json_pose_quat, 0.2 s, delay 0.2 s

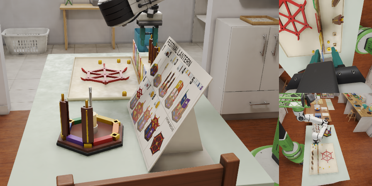R 515 -260 194, 0 1 -100, -100 -5 0, 39. Base. Camera 767 1096 557, -15 -91 -39, -99 15 2
{"arm": {"position": [0.515, -0.260, 0.194], "rotation": [0.005, -0.723, 0.691, 0.003], "gripper": 0.039}, "base": [0.000, 0.000, 0.000]}

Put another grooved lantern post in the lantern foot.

{"arm": {"position": [0.459, -0.334, 0.181], "rotation": [0.002, -0.700, 0.714, 0.001]}}
